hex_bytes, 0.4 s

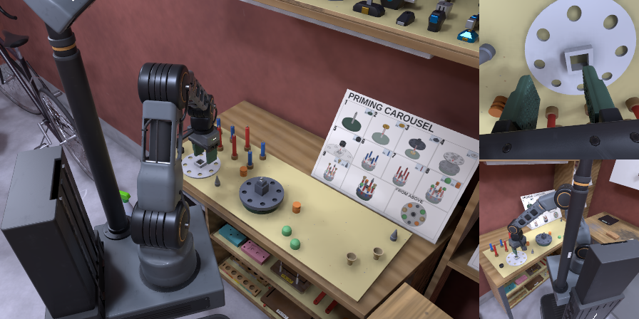R -127 852 1052, 0 100 -1, -73 1 69, 50. Base. Camera 922, -1 64 77, 100 2 0

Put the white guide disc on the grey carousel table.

8168E2867800800800784800800800
